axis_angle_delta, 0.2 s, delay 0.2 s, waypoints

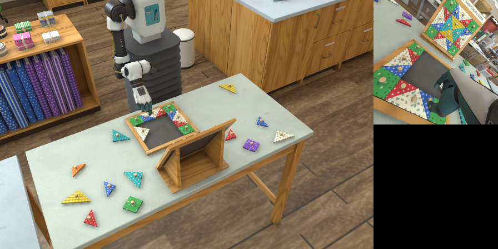R 421 -262 71, 1 0 -100, 99 -11 1, 22, tips 15 21 124, 15 73 126, 6 43 74, -10 41 66, -21 39 59. Base. Camera 1648 -796 1182, -62 39 -68, 55 84 -2

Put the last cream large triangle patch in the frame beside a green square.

position: 0.3 0.1 -0.1; rotation: -0.27 0.37 -0.89 0.6; gripper: 2.3; thumb: 0.0 -0.1 0.1; index: 0.0 0.0 0.0; middle: 0.0 0.1 0.0; ring: 0.0 0.0 0.0; little: 0.0 0.0 0.0
base: 3.8 2.6 8.7
